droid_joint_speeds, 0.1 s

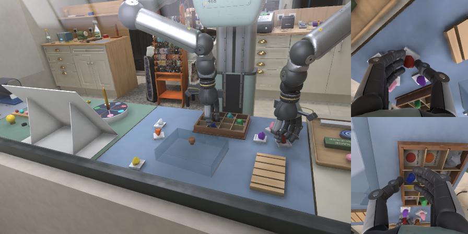R joints 76 11 -113 103 -66 -16 -5, 360 -4 860, -5 3 -100, -99 -10 5, 28, tips 0 -22 145, 23 16 145, 0 23 147, -23 16 145. L joints 78 52 -122 112 -53 -21 -74, 380 275 834, 0 -1 -100, 78 -62 1, 22, tips 0 20 145, 23 -17 146, 0 -19 147, -23 -16 146. Torso joints 857. Base. Camera 1168 245 1310, -80 -40 -45, -41 91 -9

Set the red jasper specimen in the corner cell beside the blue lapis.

[0.03, 0.55, 0.08, 0.21, -0.01, -0.10, 0.53, 0.72, 0.000, 0.000, 0.000, 0.000, 0.000, 0.000, 0.000, 0.000, 0.000, 0.000, 0.000, 0.000, 0.00, 0.00, 0.00, 0.00, 0.00, 0.00, 0.01, 0.94, 0.000, 0.000, 0.000, 0.000, 0.000, 0.000, 0.000, 0.000, 0.000, 0.000, 0.000, 0.000, 0.000, 0.000, 0.000, 0.00]
